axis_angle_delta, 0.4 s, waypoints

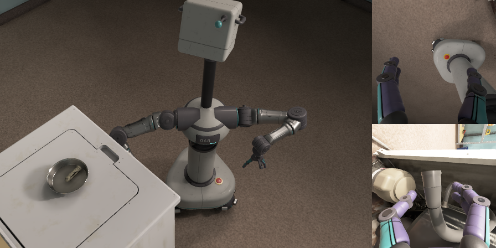R 335 -269 508, 83 25 -50, 46 20 87, 46, tips 0 -29 96, 8 28 97, -8 28 97. L 220 215 679, 0 0 -100, 0 -100 0, 83, tips 0 50 96, 8 -49 97, -8 -49 97. Camera 1115 -200 2161, -61 6 -79, 7 100 2

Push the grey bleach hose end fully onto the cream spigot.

right position: 2.4 0.5 -1.6; rotation: -0.31 0.41 -0.86 0.1; thumb: 0.0 0.0 0.0; index: 0.0 -0.1 0.1; middle: 0.0 0.0 -0.1
left position: 0.0 0.0 0.0
